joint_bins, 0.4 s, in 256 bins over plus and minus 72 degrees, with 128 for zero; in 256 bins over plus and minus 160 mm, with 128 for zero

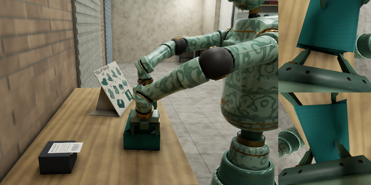R joints 91 -9 -105 52 125 -93 -2, 510 64 137, -6 0 -100, 100 -1 -6, 66. L joints 92 41 -118 82 135 -52 -54, 514 190 87, 0 -46 -89, -100 0 0, 89. Torso joints 350. Base. Camera 480 1111 525, 6 -96 -27, -100 -6 0

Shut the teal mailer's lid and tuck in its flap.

130 133 120 151 106 144 144 152 128 128 128 128 128 128 128 208 128 128 128 128
